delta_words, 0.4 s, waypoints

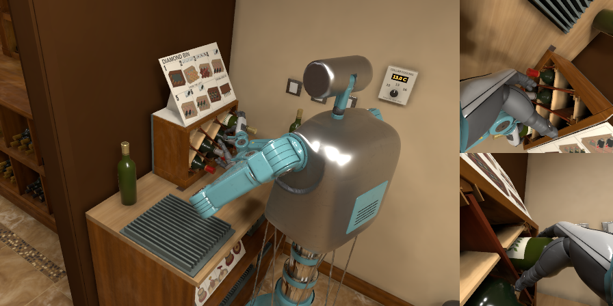R 89 815 1631, -44 34 83, 42 -74 53, 96, tips 15 -11 124, 21 104 124, 4 105 125. L 30 802 1312, -62 -18 77, 0 -97 -23, 96, tips 15 11 123, 21 -104 124, 4 -105 125. Base. Camera 1053, 5 52 85, 100 -10 0

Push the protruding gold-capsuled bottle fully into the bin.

R right 27 up 9 near 36 tipaway 0t500500500i500501500m500500500 L right 0t500500500i500500500m500500500 B500500500
